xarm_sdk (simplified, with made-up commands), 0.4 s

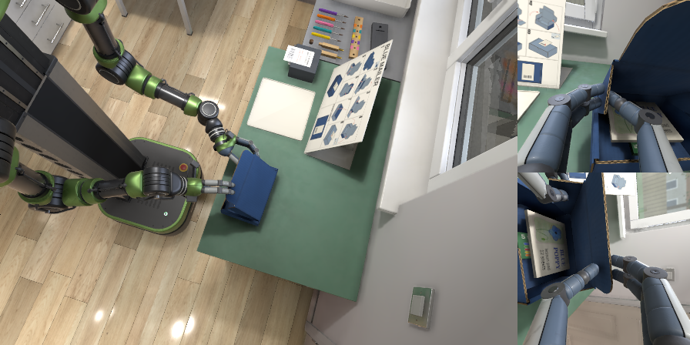R 516 -63 964, 91 29 -28, 30 -2 95, 15, tips 0 -16 146, 12 16 147, -12 17 147. L 558 92 878, 98 -15 -16, -14 -99 6, 1, tips 0 10 145, 12 -7 145, -12 -9 146. Base. Camera 646 -285 1995, -5 28 -96, 96 29 3
right.set_servo_cartesian([515.8, -62.5, 964.0, 106.5, -6.0, 105.9])
right.set_gripper_position(102)
right.move_thumb(0.0, -15.6, 145.7)
right.move_index(11.5, 16.5, 146.7)
right.move_middle(-11.5, 16.9, 146.7)
left.set_servo_cartesian([557.9, 91.9, 878.3, 160.0, -80.2, 11.7])
left.set_gripper_position(4)
left.move_thumb(0.0, 9.8, 145.0)
left.move_index(11.5, -6.7, 144.9)
left.move_middle(-11.5, -9.1, 146.2)
base.move(0.0, 0.0, 0.0)

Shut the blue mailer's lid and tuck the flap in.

right.set_servo_cartesian([517.8, -29.1, 962.8, 106.4, -6.1, 106.0])
right.set_gripper_position(14)
right.move_thumb(0.0, -6.1, 145.8)
right.move_index(11.5, 15.2, 146.5)
right.move_middle(-11.5, 9.2, 146.7)
left.set_servo_cartesian([548.1, 93.4, 875.5, 168.4, -75.5, 4.5])
left.set_gripper_position(254)
left.move_thumb(0.0, 32.7, 144.9)
left.move_index(11.5, -29.6, 145.9)
left.move_middle(-11.5, -30.0, 146.1)
base.move(0.0, -0.1, 0.0)
